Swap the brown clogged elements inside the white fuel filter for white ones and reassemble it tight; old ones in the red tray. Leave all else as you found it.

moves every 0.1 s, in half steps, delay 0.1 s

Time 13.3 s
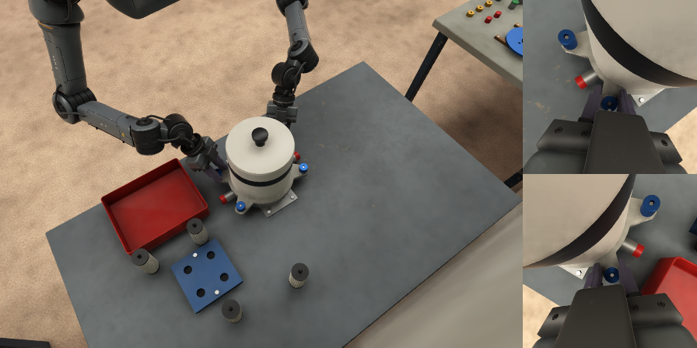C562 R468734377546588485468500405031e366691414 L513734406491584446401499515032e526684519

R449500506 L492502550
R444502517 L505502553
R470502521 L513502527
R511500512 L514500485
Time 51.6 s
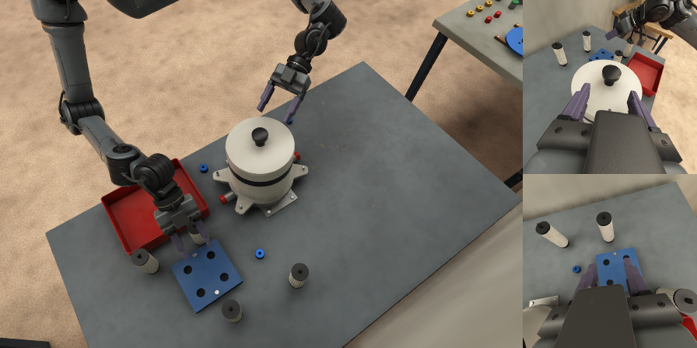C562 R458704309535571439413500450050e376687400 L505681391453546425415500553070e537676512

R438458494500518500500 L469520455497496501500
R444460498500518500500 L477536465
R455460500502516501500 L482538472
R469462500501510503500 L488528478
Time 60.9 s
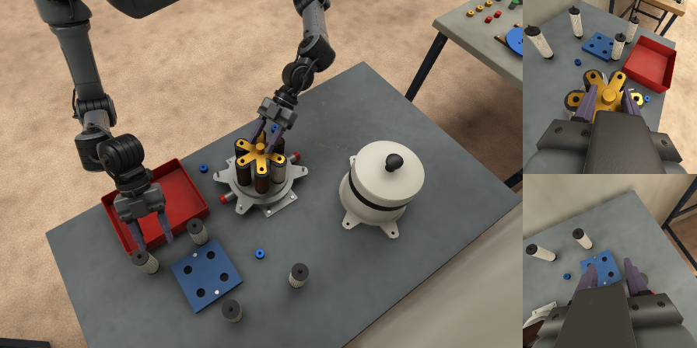C562 R440688308523572434405500468050e382691406 L497701380452558434419500559046e540671498

L503500499500500500460
L502500501500500500460
L500500500500500500460
hold
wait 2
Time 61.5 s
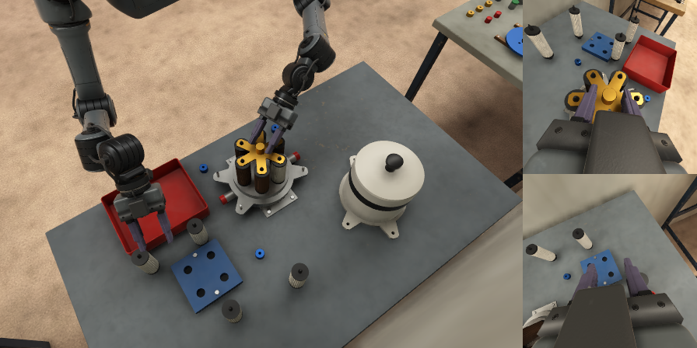C562 R440688308523572434405500468050e383691406 L497701380452558434419500559046e540671498

hold
L500498500500500500460
L500498500500500500472
hold
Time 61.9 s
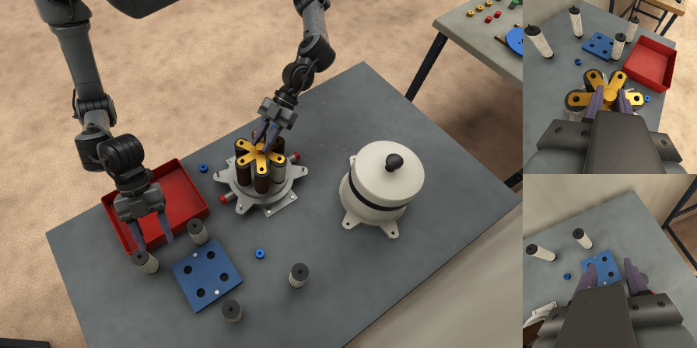C562 R440688308523572434405500468050e383691406 L497701380452558434419500559025e540671498

L500496500
L500476500
L504454500
L521444508500498500500
L540446523500496500500
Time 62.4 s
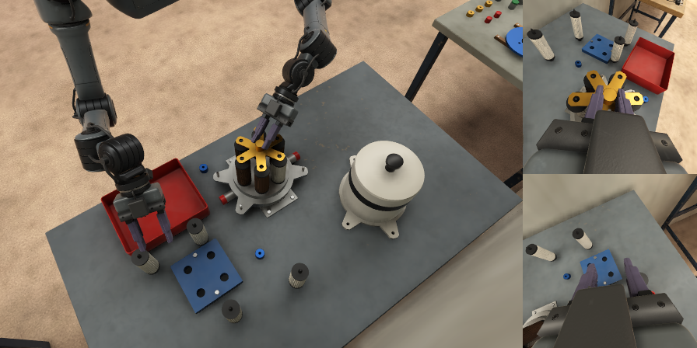C562 R440688308523572434405500468050e383691406 L498696380452558434419500559025e541670498

L560464543500492500500
L578486556499490502500
L583506564499490502500
L582516566500490500500
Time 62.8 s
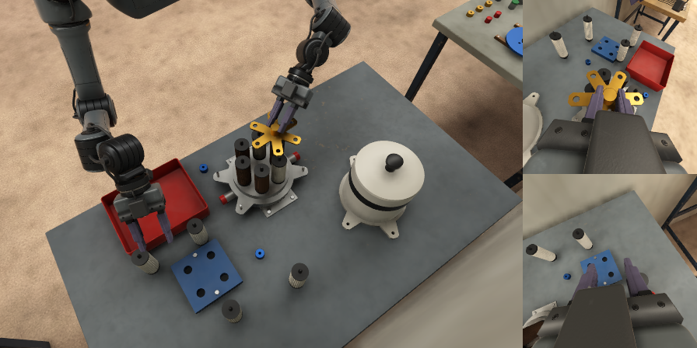C562 R440688308523572434405500468050e383691406 L510688388456558431416500554025e547666507

L577526565500490500500
L575536564500488500500e508480585
L575544561500488500500
L573550560500490500500
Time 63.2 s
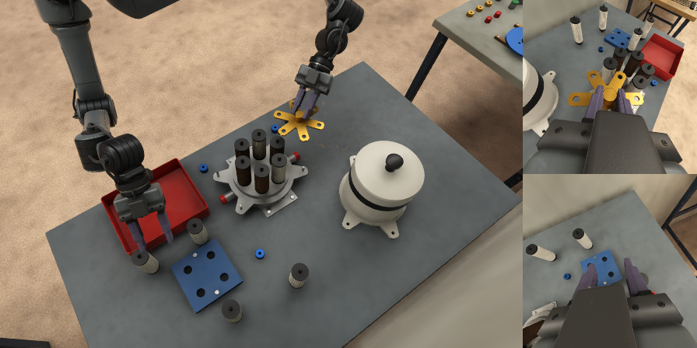C562 R440688308523572434405500468050e383691406 L528694402462558428412500547025e550662526

L569556555500490500500
L566562553500490500500
L564568548500490500500
L563574542500490500500
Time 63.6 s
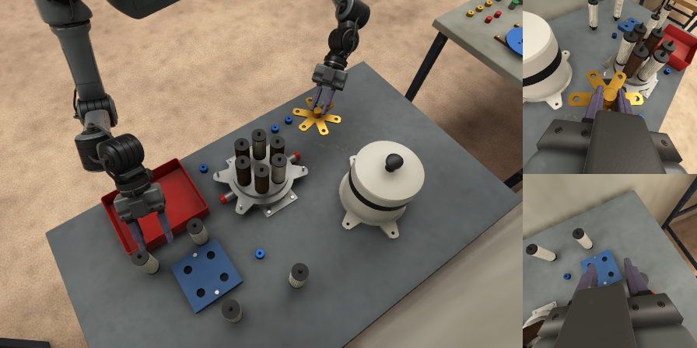C562 R440688308523572434405500468050e383691406 L543706415467558425409500540025e549659539

L559582535500490500500
L552588526500490500500
L536590513
L520590506501496498500
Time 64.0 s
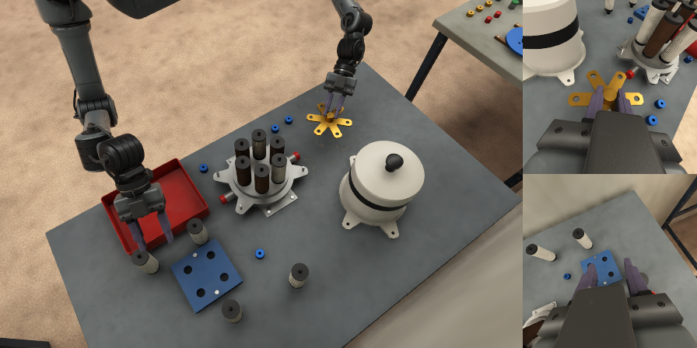C562 R440688308523572434405500468050e383691406 L556724423472557423406500534025e546661542

L507572500
L502554501
L503536499
L501524498
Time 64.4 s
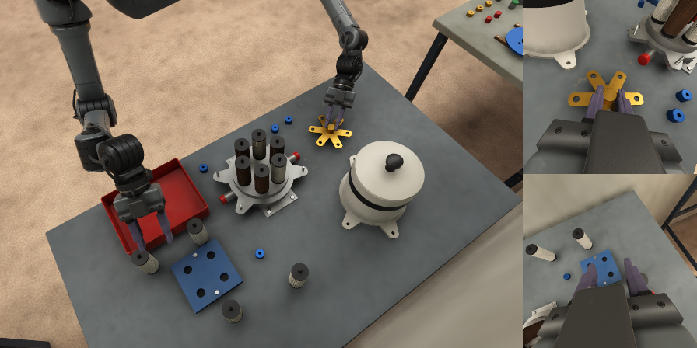C562 R440688308522572434405500468050e383691406 L558740424474558423405500532025e543667537

L500512500
hold
hold
R520508517499498502500
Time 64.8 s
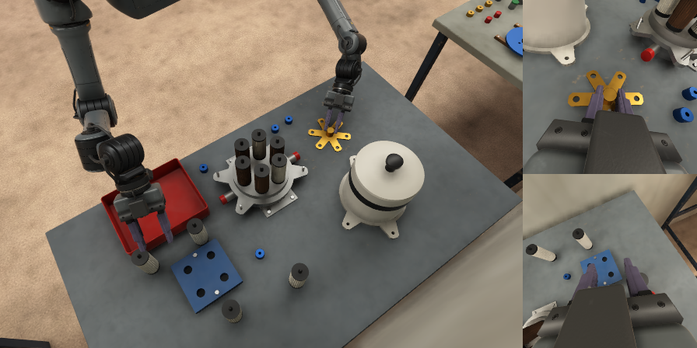C562 R440688308523572434405500468050e383691406 L558743423474558423405500532025e542668535

R541516536497496501500
R557520552498494499500
R565522562498492499500
R569524570500492500500 L500500500500500500500
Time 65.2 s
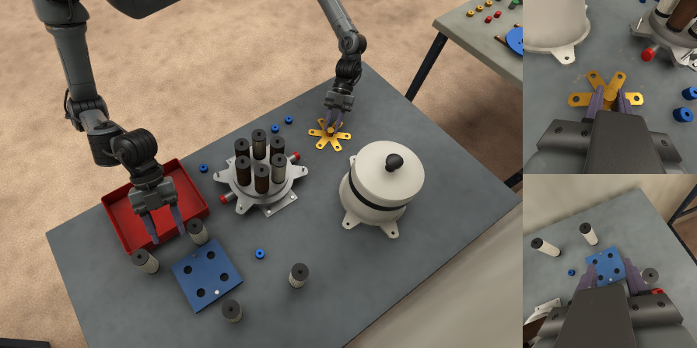C562 R447691314524571434406500466050e376690405 L559743423474558423405500532025e542668535

R567524573501492498500
R566522575503490499500
R565520577503490502500
R563516580503490502500
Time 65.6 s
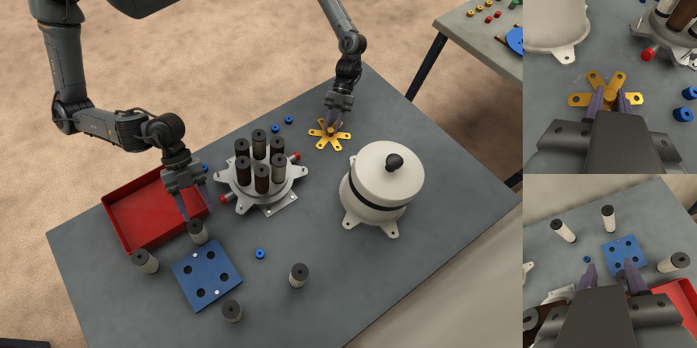C562 R462696330528571436409500460050e370687400 L559743424474558423405500532025e543668535

R560514581504490500500
R558512584506490502500
R556510587508490503500
R549508590508490505500
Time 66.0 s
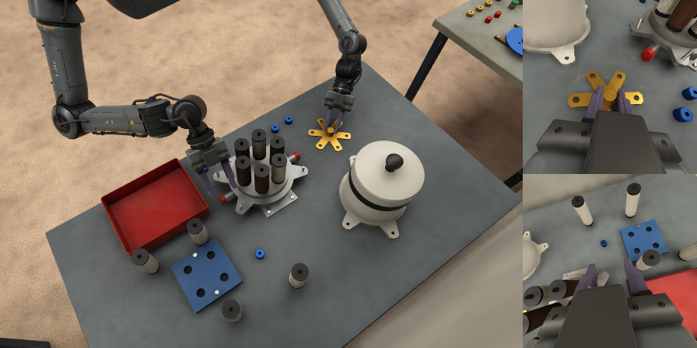C562 R476699348531574440412500453050e374685396 L559743423474558423405500532025e543668535

R543508589510490506500
R533518575508492505500
R521532553507494504500
R509542527
